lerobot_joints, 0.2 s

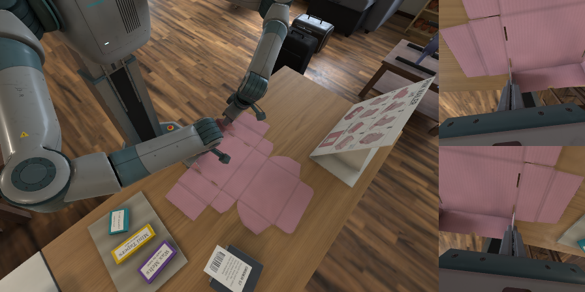R joints 75 29 -96 99 94 -86 70, 491 -118 66, -35 0 -94, 0 -100 0, 2. L joints 81 28 -104 99 98 -80 70, 490 112 66, -35 0 -94, 0 -100 0, 2. Torso joints 770. Base. Camera 785 -344 740, -31 43 -85, 79 61 2
{"right_j1.pos": 75.4, "right_j2.pos": 29.2, "right_j3.pos": -96.2, "right_j4.pos": 99.5, "right_j5.pos": 94.0, "right_j6.pos": -85.9, "right_j7.pos": 69.8, "right_grip.pos": 1, "left_j1.pos": 80.6, "left_j2.pos": 27.8, "left_j3.pos": -104.0, "left_j4.pos": 99.3, "left_j5.pos": 98.0, "left_j6.pos": -79.9, "left_j7.pos": 69.8, "left_grip.pos": 1, "t1.pos": 769.5, "forward.pos": 0.0, "left.pos": 0.0, "turn_left.pos": 0.0}

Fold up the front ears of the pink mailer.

{"right_j1.pos": 72.0, "right_j2.pos": 22.1, "right_j3.pos": -95.5, "right_j4.pos": 76.9, "right_j5.pos": 109.0, "right_j6.pos": -97.6, "right_j7.pos": 55.1, "right_grip.pos": 0, "left_j1.pos": 75.8, "left_j2.pos": 21.3, "left_j3.pos": -102.6, "left_j4.pos": 77.0, "left_j5.pos": 113.7, "left_j6.pos": -92.9, "left_j7.pos": 53.8, "left_grip.pos": 0, "t1.pos": 769.1, "forward.pos": 0.0, "left.pos": 0.0, "turn_left.pos": 0.0}
